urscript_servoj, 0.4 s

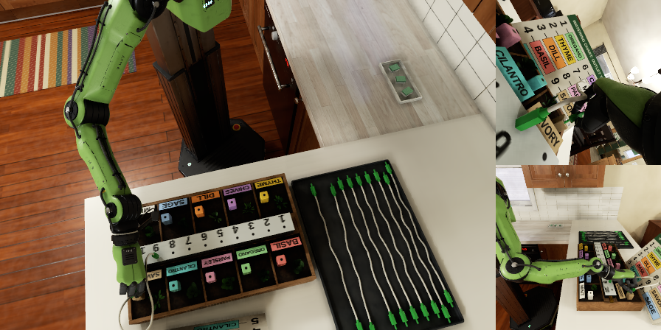R joints 1 54 75 -30 32, 516 -645 1048, 23 -56 -80, 89 -20 40, 0, tips 8 39 123, 23 55 125, 7 45 63, -10 43 56. Torso joints 876. Base. Camera 778 -454 1934, -33 28 -90, 68 74 -2
servoj([0.0217, 0.9474, 1.3160, -0.5222, 0.5671])
rq_move(255)
set_thumb([0.008, 0.039, 0.123])
set_index([0.023, 0.055, 0.125])
set_middle([0.007, 0.045, 0.063])
set_ring([-0.010, 0.043, 0.056])
set_torso([0.876])
set_base([0.000, 0.000, 0.0000])

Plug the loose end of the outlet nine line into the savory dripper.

servoj([0.0433, 0.9471, 1.3308, -0.5835, 0.5097])
set_thumb([0.017, 0.053, 0.118])
set_index([0.019, 0.038, 0.118])
set_middle([0.007, 0.044, 0.063])
set_ring([-0.010, 0.042, 0.057])
set_base([0.000, 0.000, 0.0003])
